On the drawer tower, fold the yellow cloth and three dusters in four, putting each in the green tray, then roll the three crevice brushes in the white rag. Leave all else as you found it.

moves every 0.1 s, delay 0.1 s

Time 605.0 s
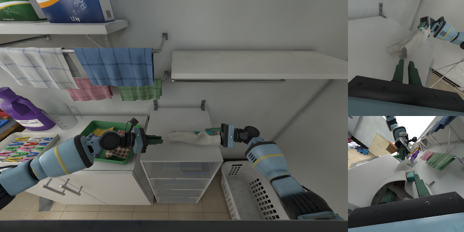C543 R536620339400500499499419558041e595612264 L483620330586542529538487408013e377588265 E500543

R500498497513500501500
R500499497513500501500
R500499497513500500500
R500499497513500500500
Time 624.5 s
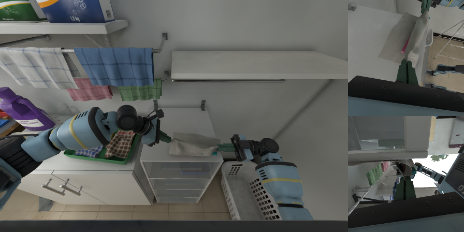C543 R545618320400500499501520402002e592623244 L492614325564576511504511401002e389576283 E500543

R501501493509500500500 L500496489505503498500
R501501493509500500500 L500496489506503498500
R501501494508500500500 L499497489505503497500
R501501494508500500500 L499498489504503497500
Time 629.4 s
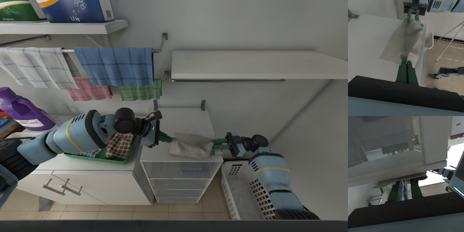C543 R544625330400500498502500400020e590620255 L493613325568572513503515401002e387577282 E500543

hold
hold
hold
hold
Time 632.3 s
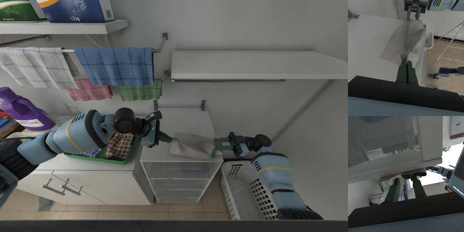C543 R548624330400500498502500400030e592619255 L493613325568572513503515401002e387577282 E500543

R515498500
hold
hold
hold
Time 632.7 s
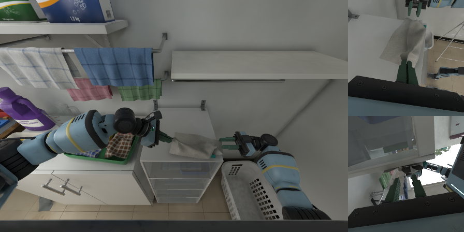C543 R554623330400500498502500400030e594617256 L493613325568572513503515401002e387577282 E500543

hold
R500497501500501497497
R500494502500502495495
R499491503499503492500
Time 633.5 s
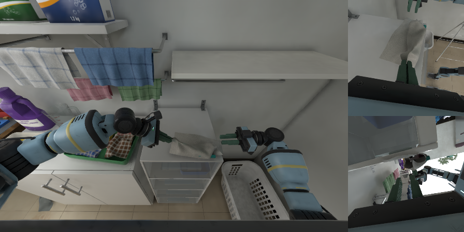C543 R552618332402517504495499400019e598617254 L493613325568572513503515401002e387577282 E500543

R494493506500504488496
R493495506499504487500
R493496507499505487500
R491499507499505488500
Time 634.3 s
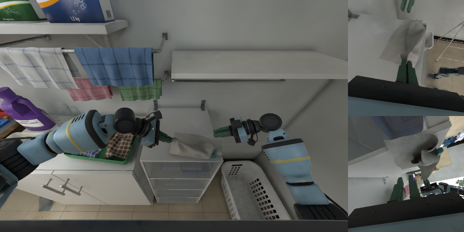C543 R544615338416552515482499402014e602612258 L493613325568572513503515401002e387577282 E500543

R476507509497505488500
R476508509498505488500
R477509508498505488497
R481511506497505488500
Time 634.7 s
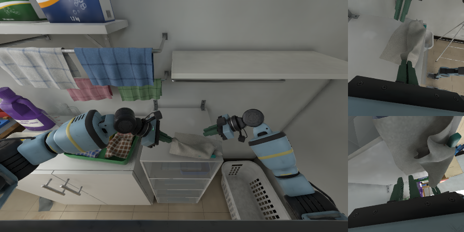C543 R533619342428567518475500403014e598611264 L493613325568572513503515401002e387577282 E500543

R485512504497504488500
R490515502497504490500
R494517501498504491500
R497517500498503493500
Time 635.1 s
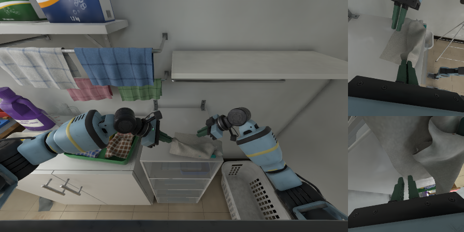C543 R528625344441578519469500405011e593609269 L493613325568572513503515401002e387576282 E500543

R499513499498502495500
R500508499
hold
hold
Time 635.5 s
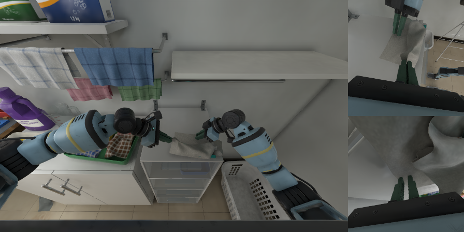C543 R527629343446582519466500406011e592610269 L493613325568572513503515401002e387577282 E500543

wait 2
R500501500
hold
R500502500
hold
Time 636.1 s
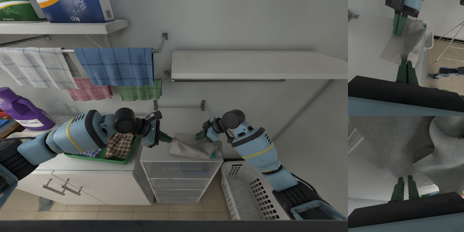C543 R527630343446582519466500406011e592610269 L493613325568572513503515401002e387577282 E500543

R500501500
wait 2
R500501501
R500501503500499500500
R499501504
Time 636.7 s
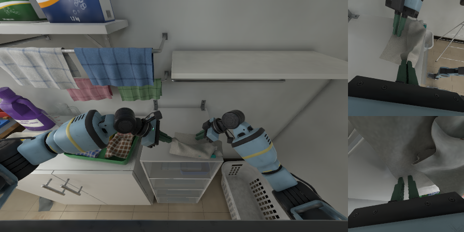C543 R527630344446582519467500406011e591610269 L493613325568572513503515401002e387577282 E500543

R498501505500499500500
R498501507500498500500
R498501508
R498501508500498500500
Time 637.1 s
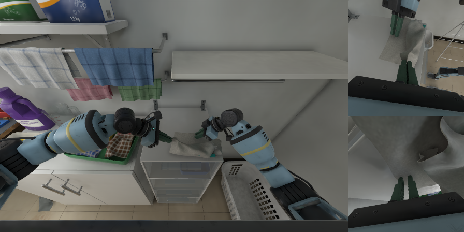C543 R526630346446582518469500405011e590609271 L493613325568572513503515401002e387577282 E500543

R498501509
R498501510500498500500
R497501510500498500500
R497501510500498500500
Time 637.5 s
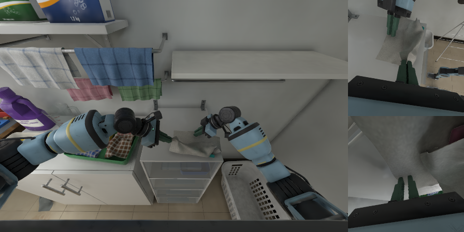C543 R525630350445582516472500404011e588607274 L493613325568572513503515401002e387577282 E500543

R497501510500498500500
R498501511500498500500
R498500511500498500500
R497500511500498500500
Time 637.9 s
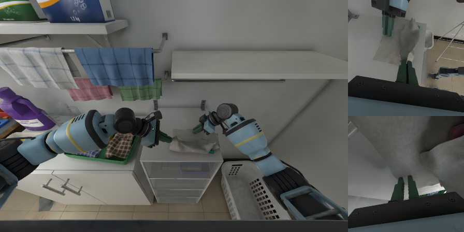C543 R524630354445582514475500403011e586605278 L493613325568572513503515401002e387577282 E500543

R497500510500498500500
R498500510501498500500
R498501510501498500500
R498501509500498500500
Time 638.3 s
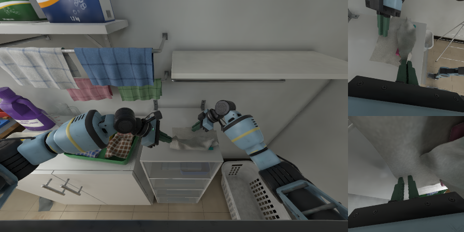C543 R523630359444582513478500403011e583602282 L493613325568572513503515401002e387577282 E500543

R498500508500498499500
R498501508500498499500
R498501508
R499501506500499500500
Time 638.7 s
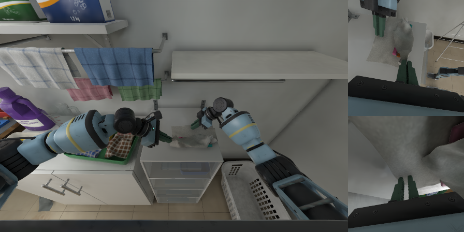C543 R522630362444582511481500402011e580599285 L493613325568572513503515401002e387577282 E500543

R499501505
hold
R500501502500500500500
hold
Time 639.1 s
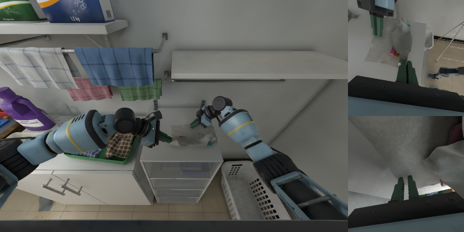C543 R522631364444582511482500402011e578598287 L493613325568572513503515401002e387577282 E500543

R500501500
hold
hold
R499501502 L499500500
R498501503500499500500 L498500501
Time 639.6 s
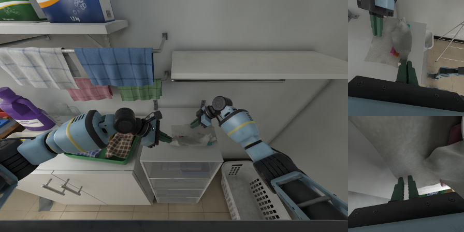C543 R522631364444582511482500402011e578598287 L493613325568572513503515401002e387577282 E500543

R498501504 L496500502
R497501505 L495500502
R497501507500499500500 L495500502
R496501507 L495500502
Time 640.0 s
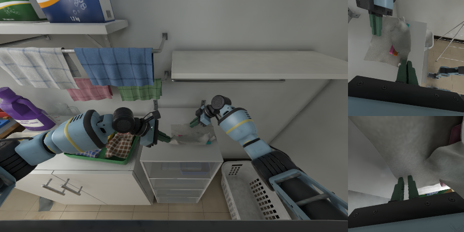C543 R521631366444582510483500402011e577596288 L491613325568572513503515401002e386576282 E500543

R496501507500499500500 L494500503
R497501507 L494500502
R497501507500499500500 L495500502
R497501506 L496500502
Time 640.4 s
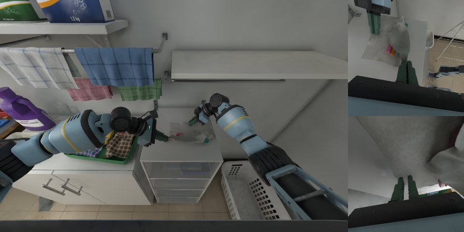C543 R520631369443582509484500401011e574594291 L489613326568572513503515401002e385576281 E500543

R497501505 L496500502
R498501504 L497500501
hold
R499501501
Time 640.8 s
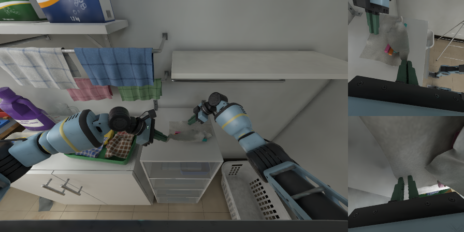C543 R519631371443582509485500401011e572591292 L488613327568572513503515401002e384576280 E500543

hold
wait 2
R500497499
R500493498500501500508
R501489494500506501500
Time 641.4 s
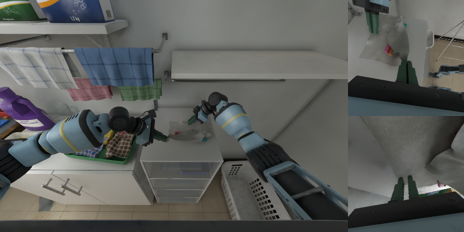C543 R519630370444582509485500401011e572591292 L488613327568572513503515401002e384576280 E500543

R503489489500511501514
R504491488500513501500 L500500500
R503493491499514500505
R502496493498515499500
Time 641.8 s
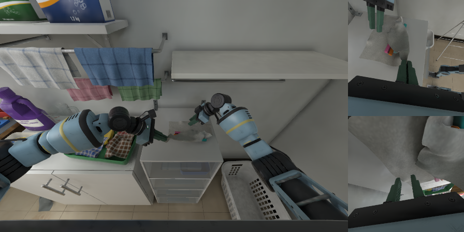C543 R520625366445581518469500405030e577597288 L488613327568572513503515401002e384576280 E500543

R502497494498516499506
R502497494498516499500
R502496495498515499506
R502497495498515499500
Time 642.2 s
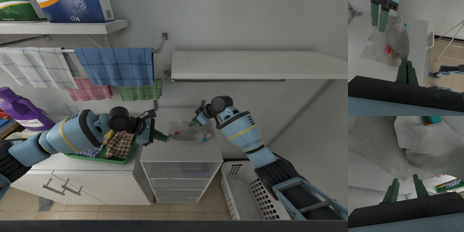C543 R521624364452583528448498415042e580601283 L488613327568572513503515401002e384576280 E500543

R502498496498515498505
R501499496498515498500
R501499496498515499506
R501499496498515499500
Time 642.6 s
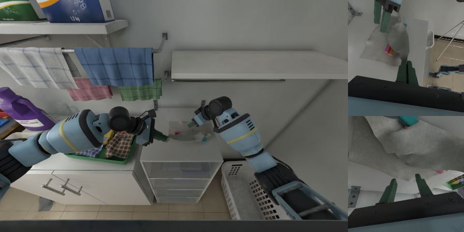C543 R521623362461585535430497429053e580604281 L488613327568572513503515401002e384576280 E500543

R502499495498515499504
R502500495498515498500
R502501496498515498503
R501500496498515499500
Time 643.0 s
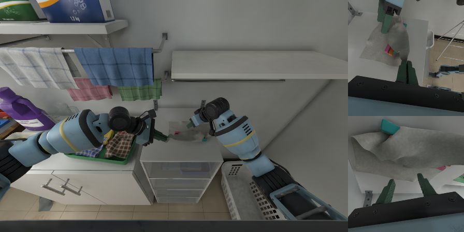C543 R522623360471587541415497447060e578606280 L488613327568572513503515401002e384576280 E500543

R501501495498515499503
R501501495499515498500
R501502495498515498503
R501502496498516498500
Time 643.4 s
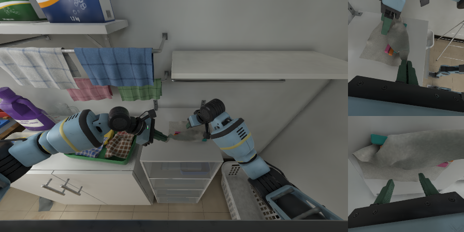C543 R523623358483588544406498467066e575608279 L488613327568572513503515401002e384576280 E500543

R501503496498516499500
R501503496498514499500
R501502496499512499504
R501501498499510499500
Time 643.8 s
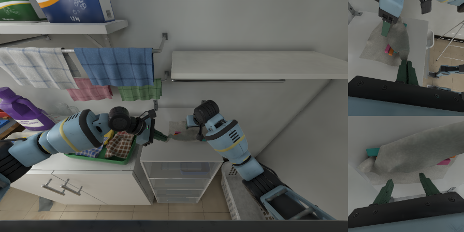C543 R523624356494590544401499489070e570609278 L488613327568572513503515401002e384576280 E500543

R501502498499508499500
hold
hold
hold
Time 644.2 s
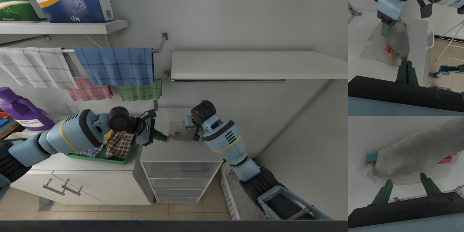C543 R524624356499590544400500498071e568609278 L488613327568572513503515401002e384576280 E500543

hold
R500502500
R500504500
R500505499
R500506499
R500506499500501500500
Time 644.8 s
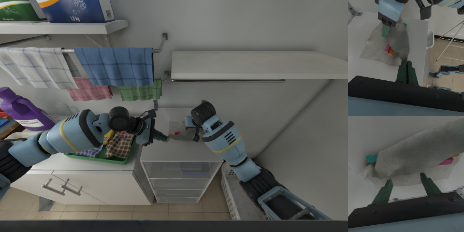C543 R524626355499590544400500498071e568610278 L488613327568572513503515401002e384576280 E500543

R500506500
R500506500
R500506500
R500505499500500499500
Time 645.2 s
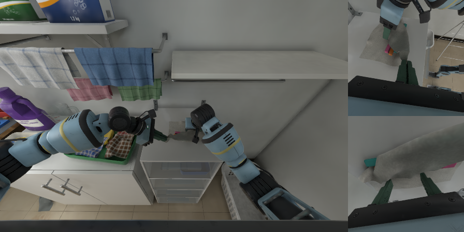C543 R524628355499590544400500499071e568611277 L488613327568572513503515401002e384576280 E500543

R500503499
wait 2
R500500500500500500490
hold
R499500499500500500490
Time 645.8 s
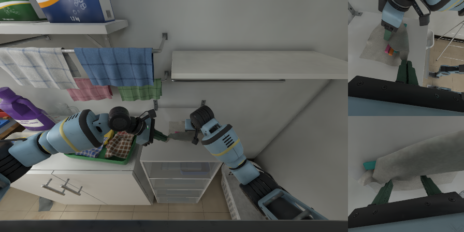C543 R524630355500590544400501499071e568611276 L488613327568572513503515401002e384576280 E500543

hold
R499500499500500500490
R499500499500500500490
R499500500500500500490
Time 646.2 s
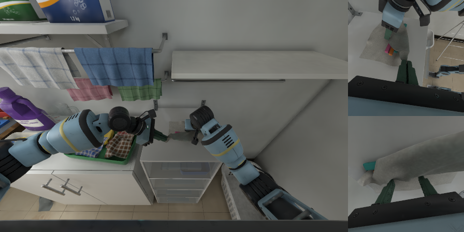C543 R523630355500590544400501499053e568611276 L488613327568572513503515401002e384576280 E500543

R500500500500500500490
hold
hold
hold
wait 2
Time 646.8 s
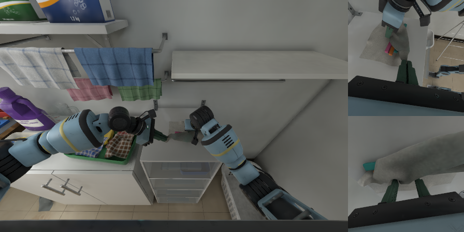C543 R523630355500590544400501499041e568611276 L488613327568572513503515401002e384576280 E500543

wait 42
R500500500500500500490
hold
R500500500500500500495
hold
